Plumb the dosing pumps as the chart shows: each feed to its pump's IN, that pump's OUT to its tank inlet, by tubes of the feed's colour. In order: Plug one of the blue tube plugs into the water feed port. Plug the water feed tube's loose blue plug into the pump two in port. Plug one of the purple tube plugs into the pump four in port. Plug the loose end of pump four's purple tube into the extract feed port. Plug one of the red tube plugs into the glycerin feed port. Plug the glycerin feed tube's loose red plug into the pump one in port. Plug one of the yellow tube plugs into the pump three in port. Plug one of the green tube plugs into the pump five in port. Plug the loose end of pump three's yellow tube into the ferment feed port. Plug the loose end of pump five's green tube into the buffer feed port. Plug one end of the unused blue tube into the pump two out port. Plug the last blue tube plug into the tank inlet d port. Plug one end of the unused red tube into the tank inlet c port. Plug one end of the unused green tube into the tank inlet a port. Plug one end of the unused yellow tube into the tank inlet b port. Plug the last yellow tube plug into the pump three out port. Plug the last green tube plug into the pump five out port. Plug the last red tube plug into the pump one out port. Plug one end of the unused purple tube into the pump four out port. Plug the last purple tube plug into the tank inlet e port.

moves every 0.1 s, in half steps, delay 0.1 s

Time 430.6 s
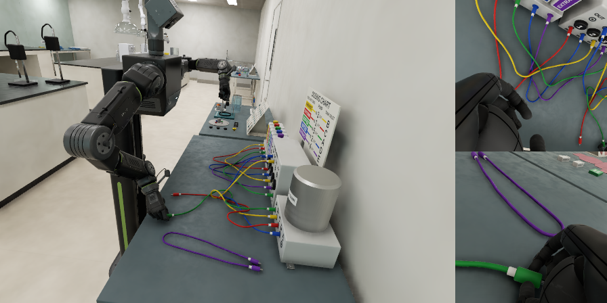C524 R455656432540591511527500404004t514527590i515551592m506538553r491535547l482535543e412567399 L498565577468532411456412485011t514477591i514444592m506463562r491467555l482467550e434534649

Rt500497500
Rt500494500i499506499m500499503r500499502l500499502
Rt500494500i499506500m500500505r500499505l501498505
Rm500500506r500499504l500499504
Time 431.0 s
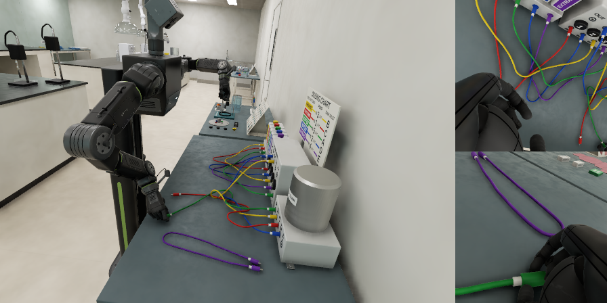C524 R455656432540591511527500404011t514523590i515555591m506537554r491535548l482534544e412567399 L498565577468532411456412485011t514477591i514444592m506463562r491467555l482467550e434534649

Rt500500501i500501501m500500505
Rm500500504r500500502l500500501
Rt500501500m500500503l501500501
R499494498l501500501e488496501
